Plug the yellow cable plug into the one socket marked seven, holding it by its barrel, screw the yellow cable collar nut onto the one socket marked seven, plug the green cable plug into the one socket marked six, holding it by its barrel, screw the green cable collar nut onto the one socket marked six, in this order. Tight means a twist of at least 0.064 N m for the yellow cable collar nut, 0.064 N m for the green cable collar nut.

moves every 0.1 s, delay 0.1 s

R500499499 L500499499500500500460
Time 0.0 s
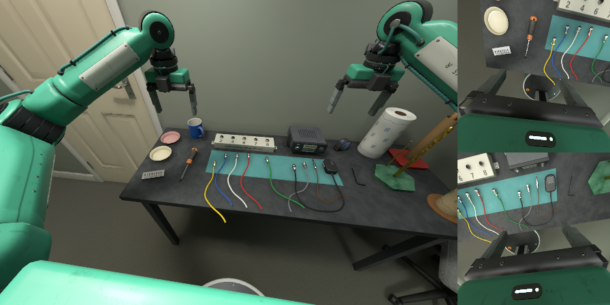C544 R596566361500600500599500487110e641549289 L459570370500600500599500488110e387554327

L500501499501503500460e500498500
L501503500503507500460e496493497
L503507501505514500460e494487495
L506510501507521501466e493480493
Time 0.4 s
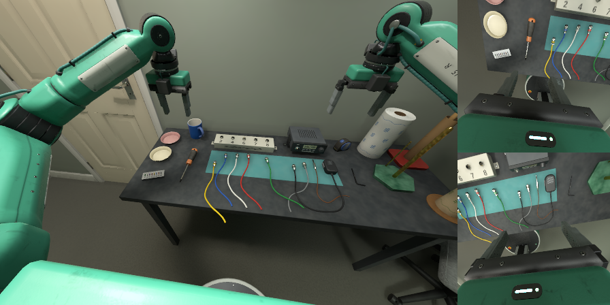C544 R596566361500600499599500487110e641549289 L460571371500600502598501481053e386552327

L508515502510528502500e493484493
L509518503512534503500e493499495
L509521504513538504500
R499499499 L510521504513537506500
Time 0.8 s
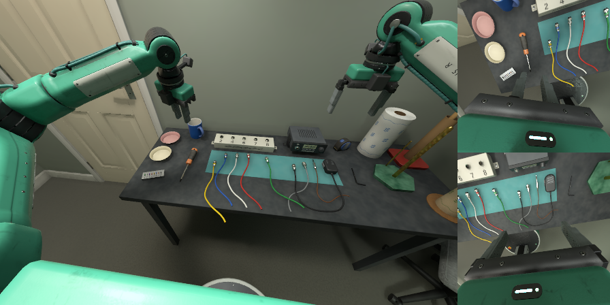C544 R596566361500600499599500487110e641549290 L463578372500599517580510441030e382547324

L510522503513537508500
L510522503514537510500
L510524503514537512500
L511524503514536514500
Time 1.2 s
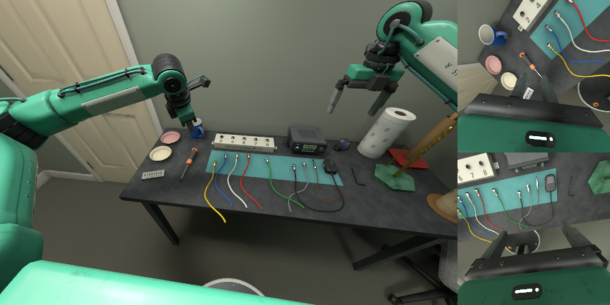C544 R596566361500600499599500487110e641549290 L468589374503593537529535411030e380553323

L511526504514535515500
L511526504515535516500
L510528503515534518500
L510528503515532520500
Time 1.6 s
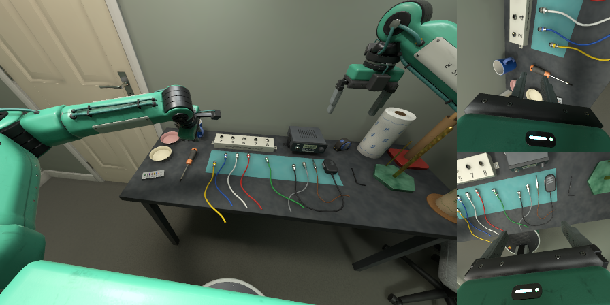C544 R596566361500600499599500487110e641549289 L473601376505584554473554420030e380558323

L510530503515531522500
L510530503515530523500
L510531503515528524500e510506507
L510532502516528525500e513505508
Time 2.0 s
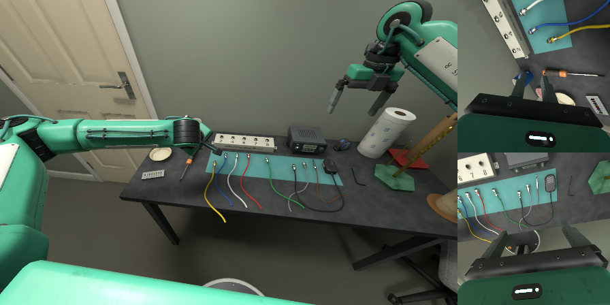C544 R596566361500600499599500487110e641549290 L477614378506572569426550454030e383561325

L510532502516526527500
L510533502516525528500
L510531502515522527500
L508526502513518523500
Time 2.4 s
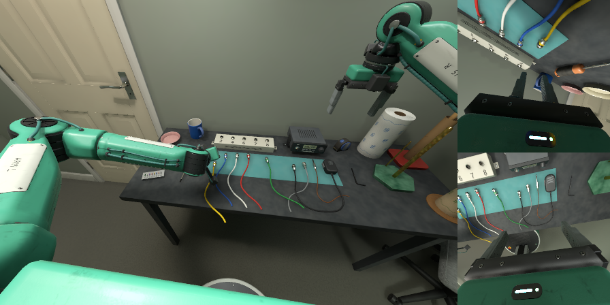C544 R596566361500600499599500487110e641549289 L481627379508559580404525491030e388564328

L506520501510513518500
L504513500507509512500
L502507500504505507500
hold
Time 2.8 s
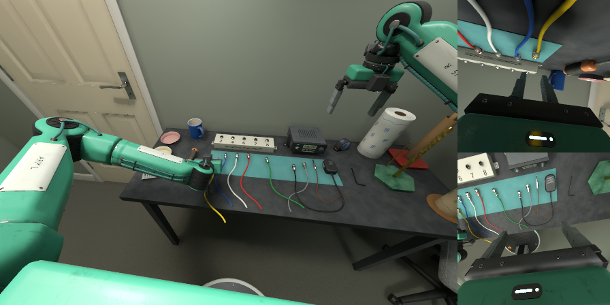C544 R596566361500600499599500487110e641549289 L484635380510550586401500511030e395567332

hold
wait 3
L499498498
hold
hold
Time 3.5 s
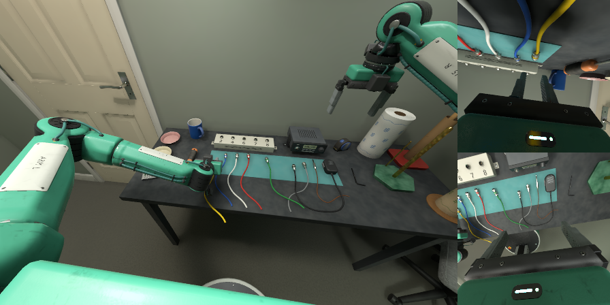C544 R596566361500600499599500487110e641549289 L484635379510550586401500511030e395567332

hold
L500502501
L501506503
L502511504
L502515504501500500500
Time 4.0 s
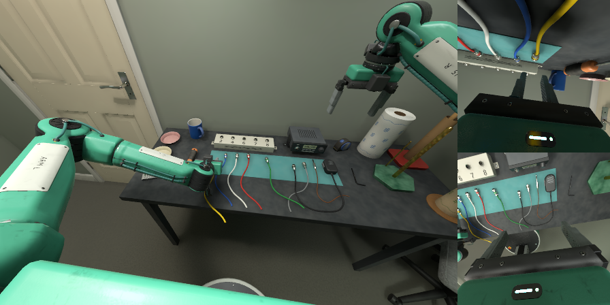C544 R596566361500600499599500487110e641549289 L484636380510550586401500511030e395567332

L501517504e508509503
L500517502
L500514501
L500511499
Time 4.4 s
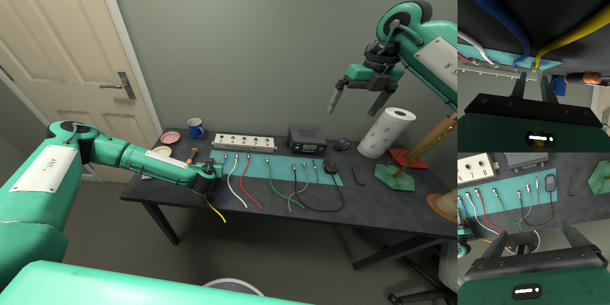C544 R596566361500600499599500487110e641549289 L484644382510549587401500511030e398572333

L500507499
L499503499
L499501500
hold
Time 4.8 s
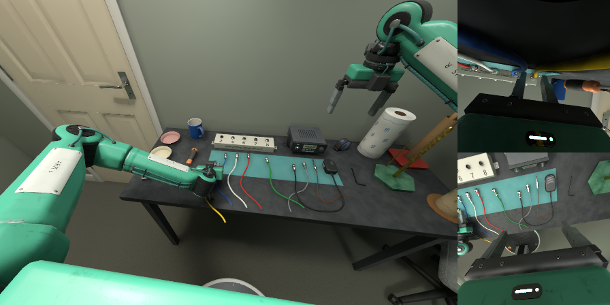C544 R596566361500600499599500487110e641549289 L485647382510549587401500511030e399573333

L500499499
hold
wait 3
L500499499501501500500
hold
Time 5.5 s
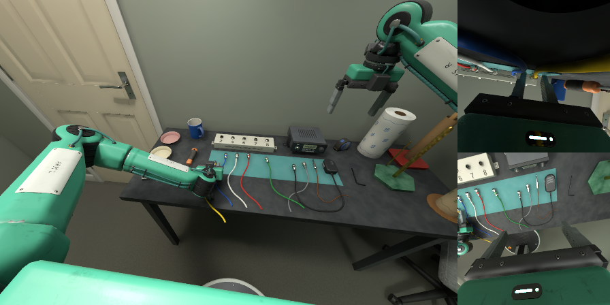C544 R596566361500600499599500487110e641549289 L485647382510549587401500511030e399573333

hold
hold
L500499498
hold
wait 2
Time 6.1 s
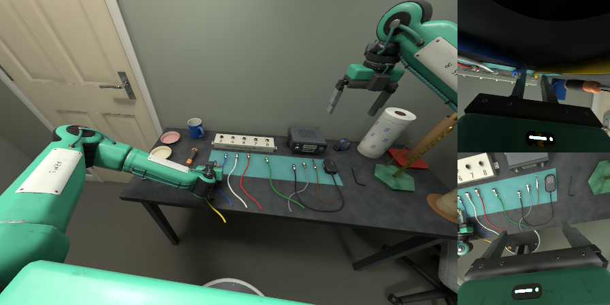C544 R596566361500600499599500487110e641549289 L485647382510548587401500512030e399573333

L499500499500500499470
hold
hold
hold
hold
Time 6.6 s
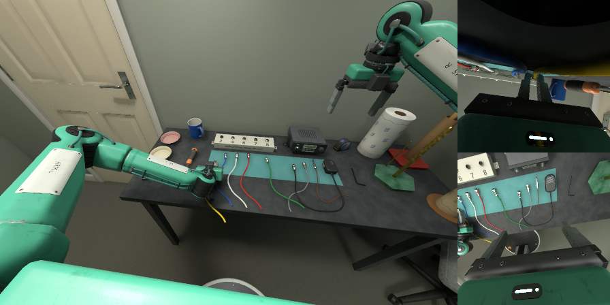C544 R596566361500600499599500487110e641549289 L485647382511548587401500512014e398574333

hold
L500496499498500501500
L500493499495500501500
L499488498491500501500
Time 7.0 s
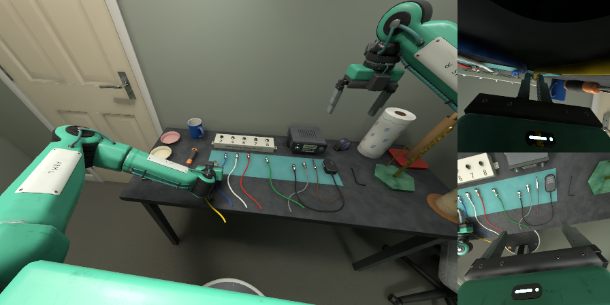C544 R596566361500600499599500487110e641549289 L485647382510550586401500512014e398572333

L499485498487500501500
L499483497485500502500
L499484496485500502500
L499487497488500501500
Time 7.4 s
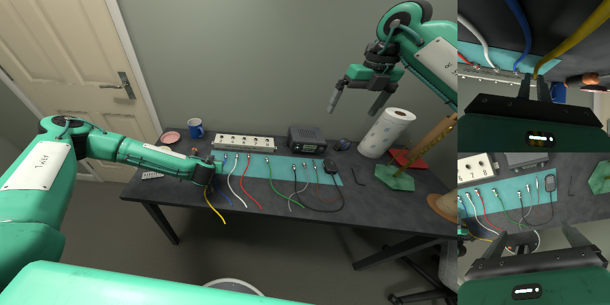C544 R596566361500600499599500487110e641549289 L485641381509565575401500512014e396562333

L500491498492500501500
L500495498
L500497499499500500500
hold
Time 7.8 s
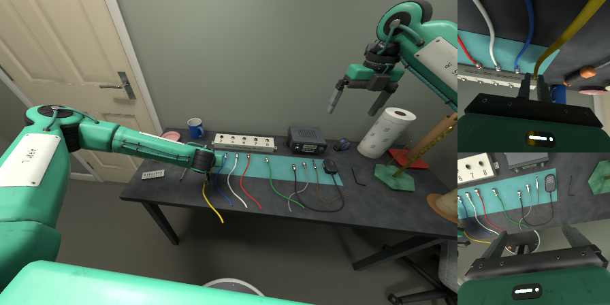C544 R596566361500600499599500487110e641549289 L485638380508573568401500512014e396559333

hold
hold
hold
hold
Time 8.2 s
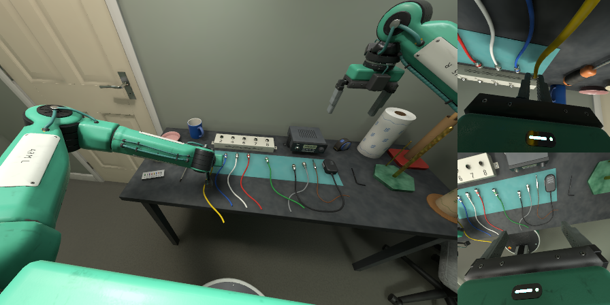C544 R596566361500600499599500487110e641549289 L485638381508573568401500512014e396559333

hold
hold
hold
hold
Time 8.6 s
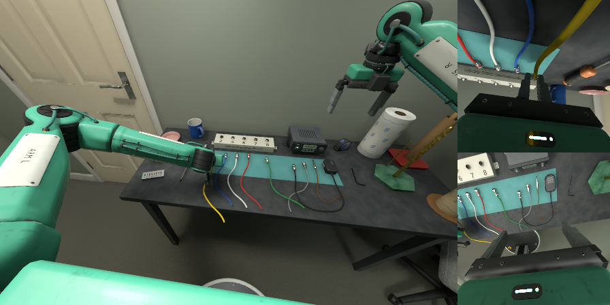C544 R596566361500600499599500487110e641549289 L485638381508573568401500512014e396559333

hold
hold
hold
L502498500499497497500
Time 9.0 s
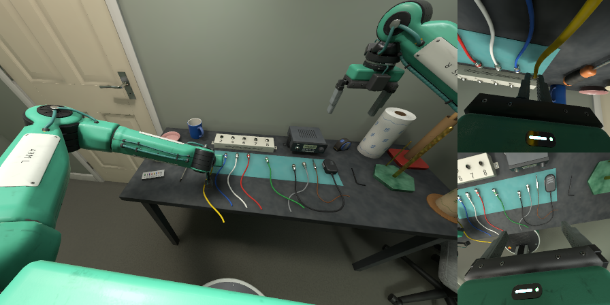C544 R596566361500600499599500487110e641549289 L485638381508573568401500512014e396559333

L506496503498493493500
L511493506497487487500e506505503
L516490509496482482500e508507504
L521488511494477477500
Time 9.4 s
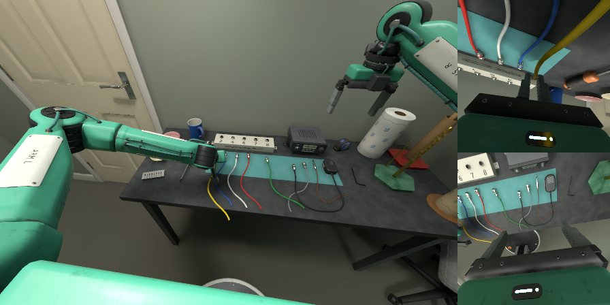C544 R596566361500600499599500487110e641549289 L489635383509574566402517494014e398561334

L524487513493473474500
L526486514492471473500
L525487514492471473500
L525487514492470473500
